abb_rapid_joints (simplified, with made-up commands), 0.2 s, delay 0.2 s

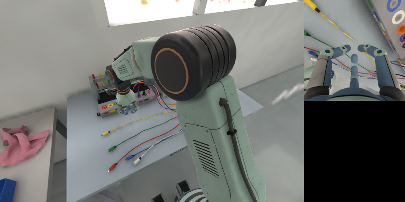R joints -14 22 94 -6 54 89, 484 112 105, 1 -4 -100, 31 -95 4, 21, tips 0 -19 146, 16 9 146, -15 9 146. Torso joints 233. Base. Camera 48 177 631, 62 -29 -73, -42 -91 0
MoveAbsJ [-14.0,21.9,94.4,-5.7,54.4,88.9], v10, fine, tool0;
g_MoveTo 21.1;
Set_thumb [0.0,-19.2,145.8];
Set_index [16.1,9.1,145.9];
Set_middle [-15.5,9.0,145.7];
Set_torso [233.1];
Set_base [0.0,0.0,0.0];

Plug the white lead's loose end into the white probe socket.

MoveAbsJ [-13.4,11.7,114.1,4.4,45.4,81.4], v400, fine, tool0;
g_MoveTo 21.3;
Set_thumb [0.0,-18.5,146.4];
Set_index [15.7,9.4,146.5];
Set_middle [-16.2,8.6,146.1];
